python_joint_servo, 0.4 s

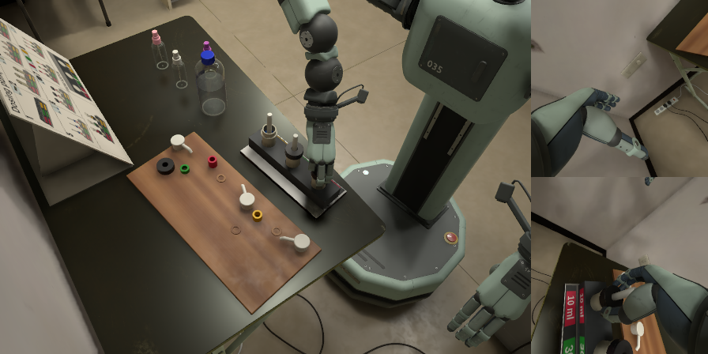R joints 128 37 48 135 31 17 -47, 401 -76 97, 0 1 -100, 71 71 1, 38, tips 13 13 105, 21 63 105, 6 64 105, -9 36 47. L joints 151 55 43 119 60 1 -32, 486 282 216, 0 0 -100, -100 0 0, 81, tips 13 10 103, 18 -89 104, 3 -89 105, -11 -90 102. Torso joints 630. Base. Camera 845 209 827, -39 -40 -83, -73 69 1
right.servo_j([2.229, 0.650, 0.834, 2.359, 0.536, 0.300, -0.826])
right.gripper.move(0.038)
right.move_thumb(0.013, 0.013, 0.105)
right.move_index(0.021, 0.063, 0.105)
right.move_middle(0.006, 0.064, 0.105)
right.move_ring(-0.009, 0.036, 0.047)
left.servo_j([2.638, 0.961, 0.750, 2.083, 1.049, 0.012, -0.550])
left.gripper.move(0.081)
left.move_thumb(0.013, 0.010, 0.103)
left.move_index(0.018, -0.089, 0.104)
left.move_middle(0.003, -0.089, 0.105)
left.move_ring(-0.011, -0.090, 0.102)
torso.move(0.630)
base.move(0.000, 0.000, 0.000)

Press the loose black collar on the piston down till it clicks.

right.servo_j([2.230, 0.651, 0.834, 2.360, 0.537, 0.299, -0.826])
right.gripper.move(0.046)
right.move_thumb(0.013, 0.010, 0.105)
right.move_index(0.021, 0.068, 0.105)
right.move_middle(0.006, 0.068, 0.105)
right.move_ring(-0.008, 0.034, 0.053)
